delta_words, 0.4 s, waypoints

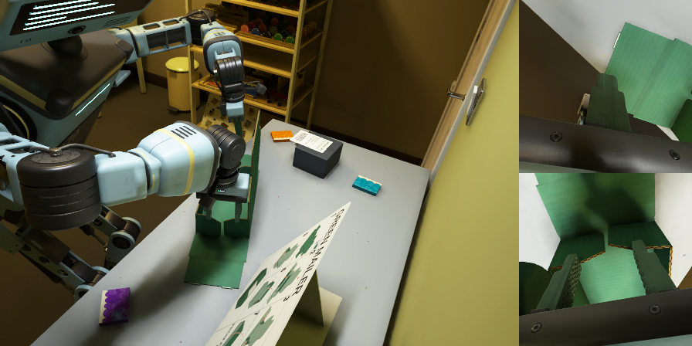R -42 629 636, 1 100 9, -100 0 7, 57. L -20 627 998, 16 99 1, 6 0 -100, 0. Base. Camera 705, 4 62 79, 100 -7 0

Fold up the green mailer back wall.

R left 1 down 11 away 1 tipaway 0 close 1 L right 19 down 56 away 16 cw 9 tipright 4 B500500500
